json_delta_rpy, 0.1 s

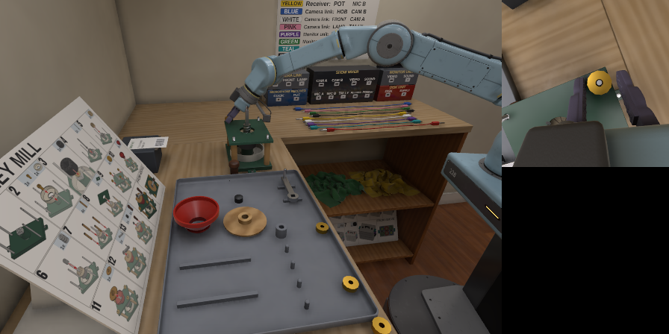R 858 -162 117, 62 3 -79, 4 -100 0, 36. Camera 710 713 451, 8 -86 -50, -100 -9 0

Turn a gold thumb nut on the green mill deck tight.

{"arm": {"position": {"x": -1.5, "y": -1.7, "z": -0.1}, "rotation": {"roll": -0.1, "pitch": 0.1, "yaw": 7.5}}}
